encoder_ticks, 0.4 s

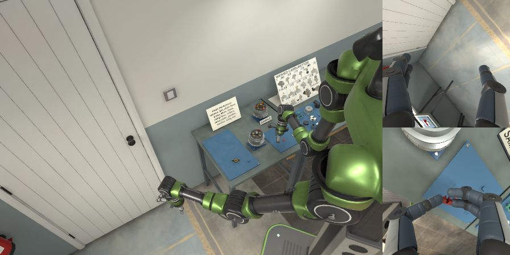R joints 58 2 86 16 -111 23, 308 -527 917, 14 -20 -97, 15 -97 21, 9, tips 0 -14 128, 12 10 129, -12 15 131. L joints 0 38 50 0 -99 0, 727 220 1018, 48 0 -88, -88 0 -48, 126, tips 0 75 145, 12 -74 147, -12 -74 147. Torso joints 833. Base. Camera 211 614 2184, 40 -58 -71, -89 -43 -15
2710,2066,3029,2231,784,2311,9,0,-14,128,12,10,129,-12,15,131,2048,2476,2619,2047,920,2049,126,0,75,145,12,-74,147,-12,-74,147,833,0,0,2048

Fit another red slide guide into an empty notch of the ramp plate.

2565,2046,3088,1930,782,1879,0,0,-11,127,12,10,129,-12,9,128,2048,2477,2617,2048,921,2049,126,0,75,145,12,-74,147,-12,-74,147,833,0,0,2048
